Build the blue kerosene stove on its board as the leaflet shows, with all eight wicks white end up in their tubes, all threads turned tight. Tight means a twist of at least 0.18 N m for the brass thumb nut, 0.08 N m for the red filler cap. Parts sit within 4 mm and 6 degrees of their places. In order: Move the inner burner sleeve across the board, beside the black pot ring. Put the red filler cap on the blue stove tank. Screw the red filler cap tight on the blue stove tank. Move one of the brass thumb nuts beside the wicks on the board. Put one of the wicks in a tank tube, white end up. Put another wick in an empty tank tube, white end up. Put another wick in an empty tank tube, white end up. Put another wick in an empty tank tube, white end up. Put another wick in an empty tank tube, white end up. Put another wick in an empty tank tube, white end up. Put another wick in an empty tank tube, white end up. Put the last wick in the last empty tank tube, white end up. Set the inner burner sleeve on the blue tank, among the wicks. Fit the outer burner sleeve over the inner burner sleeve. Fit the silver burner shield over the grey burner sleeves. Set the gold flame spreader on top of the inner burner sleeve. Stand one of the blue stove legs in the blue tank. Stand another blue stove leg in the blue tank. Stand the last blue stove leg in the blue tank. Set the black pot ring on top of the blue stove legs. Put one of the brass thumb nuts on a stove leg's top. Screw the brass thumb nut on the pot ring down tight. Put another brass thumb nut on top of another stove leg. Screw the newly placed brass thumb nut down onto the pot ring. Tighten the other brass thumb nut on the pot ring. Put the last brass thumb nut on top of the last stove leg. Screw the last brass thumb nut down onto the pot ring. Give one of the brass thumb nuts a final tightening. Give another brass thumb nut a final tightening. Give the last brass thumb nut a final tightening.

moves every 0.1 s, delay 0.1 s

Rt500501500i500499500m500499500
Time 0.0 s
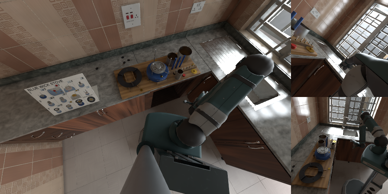C568 R611692326532588536564452560096t515488623i521606624m504606625e599576308 E512567

R501497505500499500500
R501492513500498500500
R498485523499495501500
R493478532497492502500
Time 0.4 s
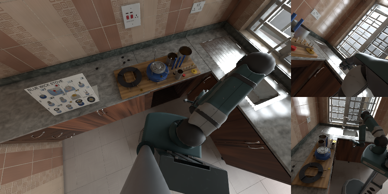C568 R611689331530588537562453562096t515489623i521604624m504606625e595570308 E512567

R484473538495490504500
R476471540493488505500
R470471539492487505500
R468471539491487505500
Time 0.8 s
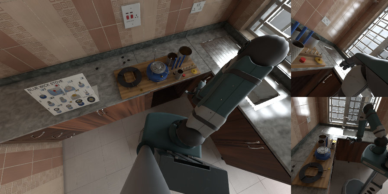C568 R604679345521592533555461574096t515489623i521605624m504605625e583556305 E512567

R468471539491488505500
R467471540491488505500
R466471540491488505500
R466471540490489504500
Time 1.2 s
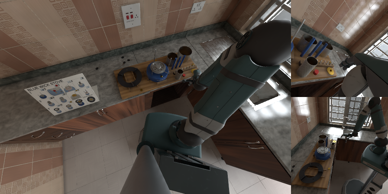C568 R591667361509597523543475587096t515489623i521605624m504605625e566542296 E512567

R466471539490489504500
R466471539491490503500
R465472540491490503500
R465472540490490503500
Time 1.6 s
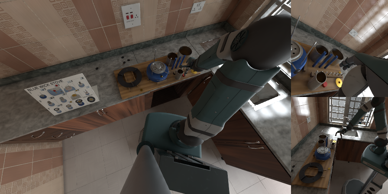C568 R578655377502599510529490595096t515489623i521605624m504605625e557537291 E512567

R465473539490491502500
R466473539490491502500
R466472539490492502500
R465472539490492501500
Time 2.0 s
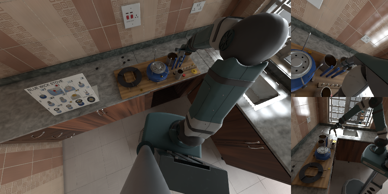C568 R564644393499600495517505598096t515489623i521605624m504605625e552538295 E512567

R465472539490492501500
R465473539490493501500
R467474537491494501500
R470475535492494500500
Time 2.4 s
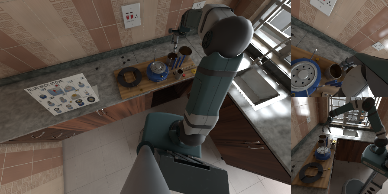C568 R550632409499598480506520598096t515489623i521605624m504605625e549545306 E512567

R475480528493495500500
R481486520495497500500
R489491512
hold
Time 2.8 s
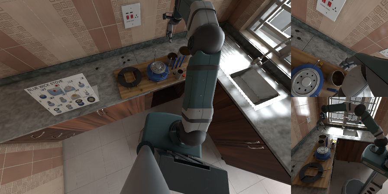C568 R541624419500596470500530596096t515489623i521605624m504605625e545557318 E512567

R499498501500500500500
R500500500
hold
hold
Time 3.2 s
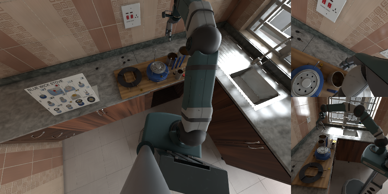C568 R540624420500595470500530595096t515489623i521605624m504605625e545559319 E512567

hold
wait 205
Rt500499500i501501500m501500500
Ri502501500m502501500
Ri502501500
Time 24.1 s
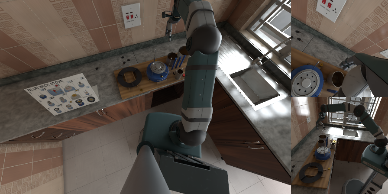C568 R540624420500596470500530596096t515489623i521605624m504605625e545558319 E512567

Ri502500500
hold
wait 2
R504498491502500500500t500508501i500488501m500492500
R509496481503501500500t500511501i500486501m500488500
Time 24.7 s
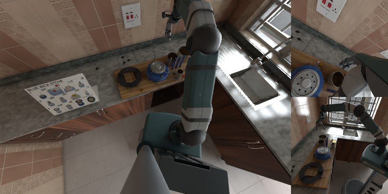C568 R540624420500596470500530596096t515488623i524606624m506606625e545558319 E512567

R516492468506503500500t500513501i500493501m500488500
R521491458507504500500t500505500i500496500m500495500
R524491452508505500500i500499500m501500500
R525491449508505500500t500507501i500494500m500497500
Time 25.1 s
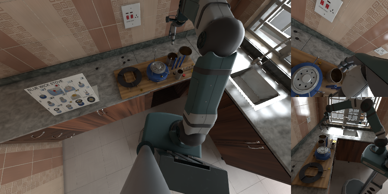C568 R546622408499598478503522597079t515501624i524594626m506594625e547545305 E512567

R526490448508505499500t500502500i500499500m500497500
R526490448508506499500t500508500i500497500m500496500
R525491451508506499500t500498500i500501500m501500500
R523493456507506499500t500498500m501500500
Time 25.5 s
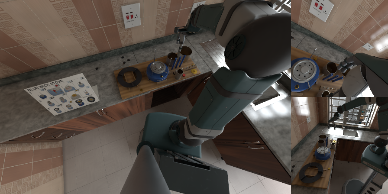C568 R556618387499600491511509599072t515504625i524590626m506592625e548532281 E512567

R518495466505505499500
R513497477503503499500
R508498489m499500500
hold
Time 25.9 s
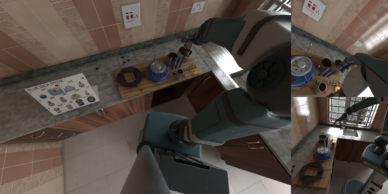C568 R563615373500600501518499598074t515503625i524591626m507592625e547528264 E512567

hold
hold
R500501500
R500505500e500505501
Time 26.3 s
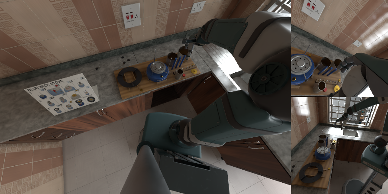C568 R564615372500600500518500598074t515503625i524591626m506592625e547528263 E512567

R500513500e500513500
R500521500e500520500
R500526500e500522502
R500525500e500522502
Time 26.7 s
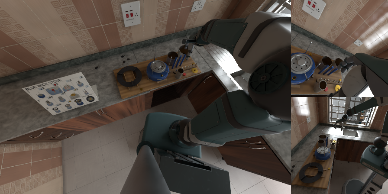C568 R564616372500600500518500598074t515503625i524591626m506592625e547528263 E512567

R500523500e500522501
R500522500e500522500
R500519500e500521499
R501512500e500519497
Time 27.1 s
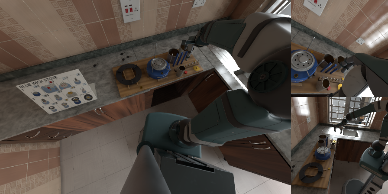C568 R564617372500600500518500598074t515503625i524591626m506592625e547528264 E512567

hold
hold
R500500500
hold
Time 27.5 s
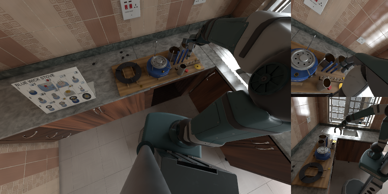C568 R564614372500600500518500598074t515503625i524591626m506592625e547528263 E512567

hold
B500500498
B500500492
B500500482
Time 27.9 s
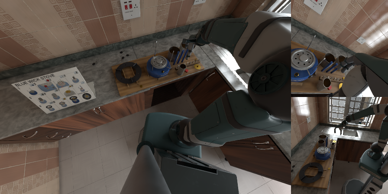C568 R564615372500600500518500598074t515503625i524591626m506592625e547528263 E512567

B500500470
R501500500500501500500 B500500459
B500500449
R501500500 B500500441
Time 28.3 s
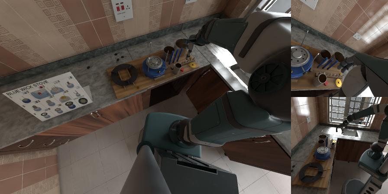C568 R564615372500600500519500598074t515503625i524591626m506592625e547528263 E512567

R501500500500500500500 B500500434
B500500428
B500500423
B500500420
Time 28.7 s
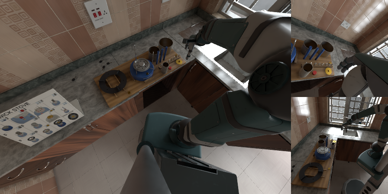C568 R564615372500600500519500598074t515503625i524591626m506592625e547528263 E512567

B500500419
B500500418
B500500420
B500500423
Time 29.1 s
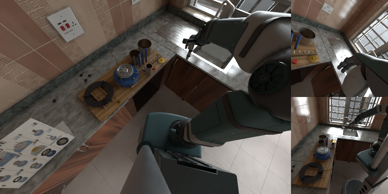C568 R564615372500600500519500598074t515503625i524591626m506592625e547528263 E512567

B500500428
B500500434
B500500442
B500500450
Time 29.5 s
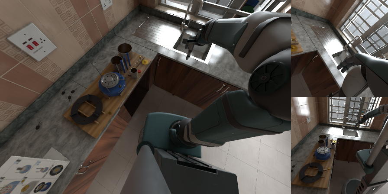C568 R564615372500600500519500598074t515503625i524591626m506592625e547528263 E512567

B500500460
B500500470
R499500500 B500500481
hold
